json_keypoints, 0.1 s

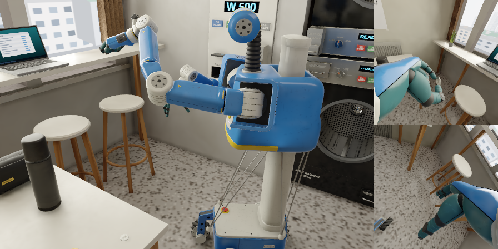R 385 -267 77, -21 0 -98, 98 0 -21, 96, tips 15 -12 123, 21 106 124, 4 106 125. L 674 -106 427, 54 -54 -65, -70 -71 1, 10, tips 17 -29 107, 18 -64 108, 6 -45 64. Base. Camera 267 1192 679, 4 -91 -42, -100 -4 0
{"right": {"points": [409.9, -267.7, 194.0, 327.8, -267.5, 89.0, 441.2, -267.3, 64.4], "thumb": [15.0, -12.0, 123.1], "index": [21.2, 105.6, 124.2], "middle": [4.1, 106.3, 125.3]}, "left": {"points": [609.0, -41.1, 505.0, 663.0, -116.7, 427.5, 684.4, -95.1, 427.4], "thumb": [16.7, -28.6, 107.0], "index": [17.9, -63.5, 108.0], "middle": [6.5, -44.6, 64.3]}, "base": [0.0, 0.0, 0.000]}

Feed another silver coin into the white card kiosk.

{"right": {"points": [410.0, -267.2, 194.0, 327.9, -267.1, 89.0, 441.2, -266.9, 64.5]}, "left": {"points": [609.1, -40.3, 504.9, 664.2, -114.8, 427.4, 683.4, -95.4, 427.2], "thumb": [16.3, -29.9, 105.8], "index": [18.6, -59.6, 106.1], "middle": [6.5, -44.7, 64.8]}, "base": [0.0, -0.8, -0.006]}
